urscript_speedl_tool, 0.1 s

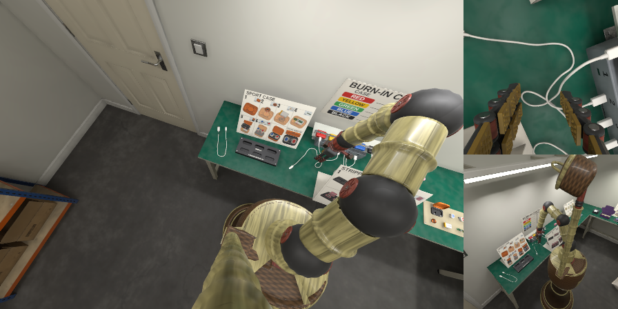R 531 975 370, 8 99 11, 61 -13 78, 50. Base. Camera 1094, 0 93 36, 100 0 0

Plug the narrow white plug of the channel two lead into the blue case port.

speedl(in_tool([0.150, -0.121, -0.022, 0.04, 0.05, -1.22]), a=5)
rq_move(159)
set_base([0.000, 0.000, 0.00])
